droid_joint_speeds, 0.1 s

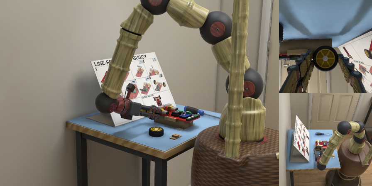R joints -33 28 26 106 -52 82 -16, 443 13 62, -1 -94 -34, 100 -1 0, 58. Torso joints 127. Camera -536 1262 534, 62 -75 -24, -77 -64 1

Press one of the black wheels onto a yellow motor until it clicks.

[0.03, -0.01, 0.01, 0.01, -0.03, -0.02, 0.01, 0.63, 0.000]
